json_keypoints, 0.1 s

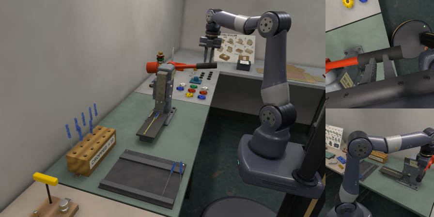R 396 -320 320, 0 1 -100, -100 4 0, 17. Base. Camera 330 963 660, 20 -87 -46, -96 -26 6
{"arm": {"points": [395.4, -320.3, 439.7, 414.3, -320.3, 319.8, 377.0, -318.9, 319.7]}, "base": [0.0, 0.0, 0.000]}

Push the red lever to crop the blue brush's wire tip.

{"arm": {"points": [412.5, -320.5, 480.9, 431.3, -321.3, 360.9, 393.6, -319.9, 360.9]}, "base": [0.0, 0.1, 0.000]}
